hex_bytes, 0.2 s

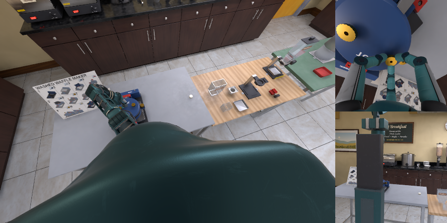R -350 725 372, -10 99 -5, -87 -11 -48, 22, tips 0 -19 151, 17 10 151, -16 10 151. Base. Camera 897, 0 90 43, 100 0 0

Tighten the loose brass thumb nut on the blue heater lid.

8037FC7FF7F1776D3EF41800800800800800800800800800800800800
